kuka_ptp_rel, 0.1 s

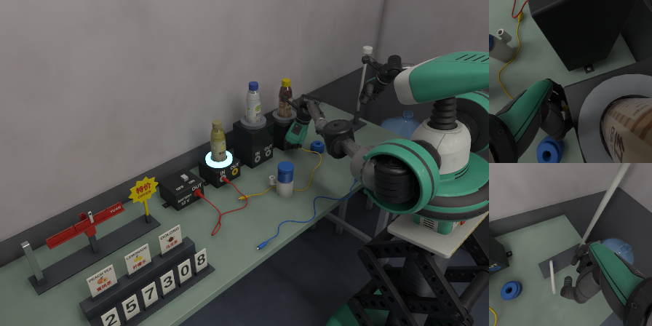R joints 95 83 -80 120 -111 77 -80, 499 -324 178, 17 42 -89, 61 -76 -24, 15, tips 18 26 106, 17 68 108, 7 43 74, -10 41 66, -22 39 60. L joints 87 -20 -82 19 60 -85 147, 637 -71 28, 30 -40 -87, 14 -88 45, 0, tips 14 -38 105, 18 -58 108, 7 -44 63, -10 -43 56, -22 -42 51. Torso joints 232. Base. Camera -327 1088 1012, 60 -55 -58, -68 -73 -1

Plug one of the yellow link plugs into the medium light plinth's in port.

R: PTP_REL {A1 -0.02, A2 -0.22, A3 -0.03, A4 -0.17, A5 -0.05, A6 0.05, A7 0.03}
R: GRIP(14.8)
L: PTP_REL {A1 -0.34, A2 2.23, A3 -0.24, A4 4.46, A5 -0.28, A6 -0.90, A7 2.29}
